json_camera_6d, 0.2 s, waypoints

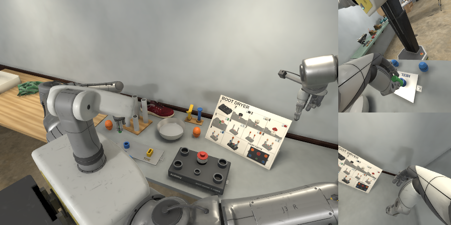R 482 -5 785, 2 80 60, 74 -41 53, 69, tips 12 8 134, 26 93 135, 7 94 135, -11 43 71. L -303 89 1301, 1 79 61, -36 -57 74, 13, tips 17 -38 133, 25 -67 135, 7 -68 134, -11 -47 60. Base. Camera 993, -1 -80 -60
{"right": {"position": [0.482, -0.005, 0.785], "rotation": [-0.668, -0.439, 0.601, 0.744, -0.411, 0.526], "gripper": 0.069, "thumb": [0.012, 0.008, 0.134], "index": [0.026, 0.093, 0.135], "middle": [0.007, 0.094, 0.135], "ring": [-0.011, 0.043, 0.071]}, "left": {"position": [-0.303, 0.089, 1.301], "rotation": [-0.933, 0.224, -0.282, -0.360, -0.566, 0.742], "gripper": 0.013, "thumb": [0.017, -0.038, 0.133], "index": [0.025, -0.067, 0.135], "middle": [0.007, -0.068, 0.134], "ring": [-0.011, -0.047, 0.060]}, "base": [0.000, 0.000, 0.000]}

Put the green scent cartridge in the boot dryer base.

{"right": {"position": [0.482, -0.005, 0.785], "rotation": [-0.668, -0.439, 0.601, 0.744, -0.412, 0.526], "gripper": 0.070, "thumb": [0.012, 0.008, 0.134], "index": [0.026, 0.094, 0.135], "middle": [0.007, 0.093, 0.135], "ring": [-0.011, 0.043, 0.071]}, "left": {"position": [-0.260, 0.084, 1.266], "rotation": [-0.933, 0.226, -0.281, -0.361, -0.558, 0.747], "gripper": 0.000, "thumb": [0.018, -0.062, 0.123], "index": [0.023, -0.053, 0.130], "middle": [0.006, -0.055, 0.129], "ring": [-0.011, -0.046, 0.061]}, "base": [0.000, 0.000, 0.000]}
